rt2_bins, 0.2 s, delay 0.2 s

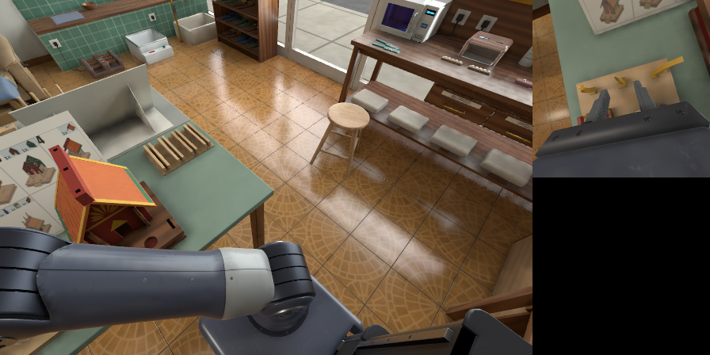R 487 496 82, 53 0 -85, -1 -100 0, 46. Base. Camera -6 103 684, 43 -43 -79, -70 -71 0

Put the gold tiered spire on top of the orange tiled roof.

0 137 128 114 128 128 127 167 128 128 128
